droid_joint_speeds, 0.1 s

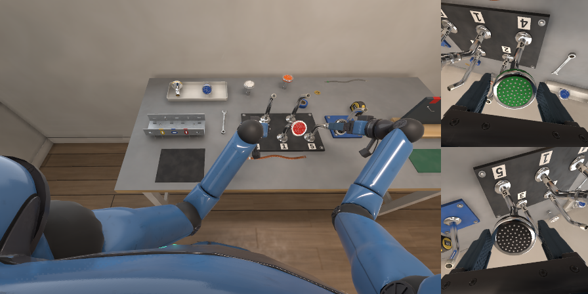R joints 28 31 83 38 -89 -31, 674 -377 199, 59 38 -71, -29 92 26, 76. L joints -31 18 105 -14 -80 31, 607 -39 198, 69 -13 -71, 2 99 -17, 76. Torso joints 686. Base. Camera 99 13 799, 54 10 -84, 19 -98 0

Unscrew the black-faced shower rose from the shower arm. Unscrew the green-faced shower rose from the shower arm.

[-0.01, 0.01, 0.00, -0.01, -0.04, 2.23, 0.19, 0.03, -0.03, 0.04, 0.07, 0.02, -2.23, 0.19, 0.000, 0.000, 0.000, 0.00]
